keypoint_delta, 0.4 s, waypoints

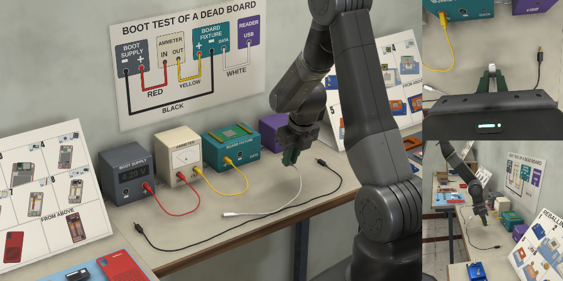R 191 891 1536, -16 96 25, 85 0 52, 15. Camera 968, -1 47 88, 100 3 0

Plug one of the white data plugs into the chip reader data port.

R549512620513501507488500491
